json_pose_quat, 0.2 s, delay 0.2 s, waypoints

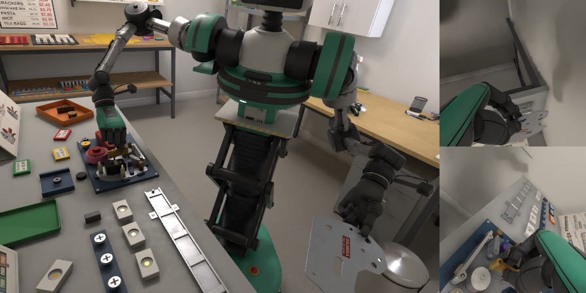R 330 -359 56, 10 6 -99, 52 85 10, 0, tips 18 39 124, 19 54 125, 7 45 63, -10 43 55, -22 42 51. L 431 349 127, 98 -16 9, -6 19 98, 0, tips 15 -42 124, 24 -53 125, 7 -53 125, -10 -43 56, -22 -42 51. Base. Camera 915 179 537, -82 -27 -51, -37 92 10
{"right": {"position": [0.330, -0.359, 0.056], "rotation": [0.038, 0.272, 0.961, 0.042], "gripper": 0.000, "thumb": [0.018, 0.039, 0.124], "index": [0.019, 0.054, 0.125], "middle": [0.007, 0.045, 0.063], "ring": [-0.010, 0.043, 0.055], "little": [-0.022, 0.042, 0.051]}, "left": {"position": [0.431, 0.349, 0.127], "rotation": [0.601, 0.474, 0.481, 0.428], "gripper": 0.000, "thumb": [0.015, -0.042, 0.124], "index": [0.024, -0.053, 0.125], "middle": [0.007, -0.053, 0.125], "ring": [-0.010, -0.043, 0.056], "little": [-0.022, -0.042, 0.051]}, "base": [0.000, 0.000, 0.000]}

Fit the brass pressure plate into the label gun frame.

{"right": {"position": [0.330, -0.359, 0.046], "rotation": [0.040, 0.276, 0.959, 0.044], "thumb": [0.021, 0.054, 0.119], "index": [0.019, 0.040, 0.119], "ring": [-0.011, 0.044, 0.055], "little": [-0.021, 0.041, 0.051]}, "left": {"position": [0.431, 0.350, 0.127], "rotation": [0.601, 0.475, 0.481, 0.426], "thumb": [0.021, -0.084, 0.097], "index": [0.018, -0.033, 0.114], "middle": [0.004, -0.031, 0.111], "ring": [-0.010, -0.044, 0.056]}}
